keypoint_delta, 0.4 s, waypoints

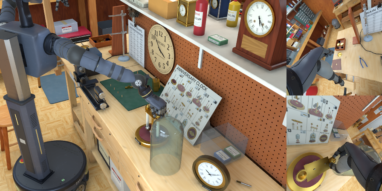R 81 933 1262, 0 100 0, 96 0 -28, 9, tips 15 29 124, 15 63 125, 7 44 65, -10 41 58, -21 41 53. L -581 654 2196, 0 100 0, -48 0 -88, 96, tips 15 12 123, 21 -106 124, 4 -106 125, -13 -107 122, -28 -104 102. Base. Camera 1111, 0 54 84, 100 0 0

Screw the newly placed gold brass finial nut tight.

R499500499517500507487500494t501513497i502486496m500500498r499501499l500500499 L500500500 B500500500
